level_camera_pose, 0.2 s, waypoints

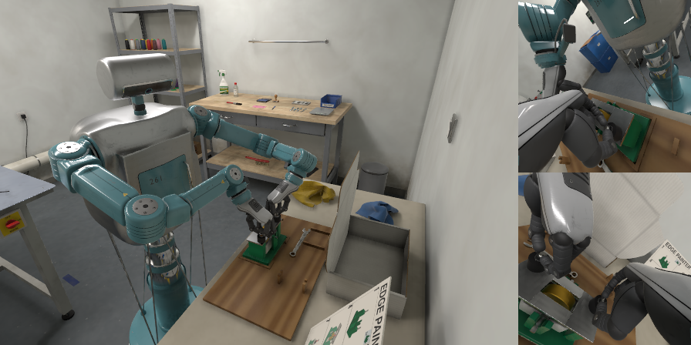R -2 606 743, 1 100 0, 84 -1 -55, 3, tips 18 33 107, 19 57 109, 7 44 63. L 55 604 851, 0 100 0, 80 0 60, 3, tips 18 -33 107, 19 -57 108, 6 -45 63. Base. Camera 721, -1 45 89, 100 2 0
R500652436501600500584499445003t500500500i500500500m500500500 L514651463500600500580500560003t500500500i500500500m500500500 B500500500

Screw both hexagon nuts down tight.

R500652436500600500596500473005t500497501i500502500 L514651463500600500558500581006t500502500i500497499
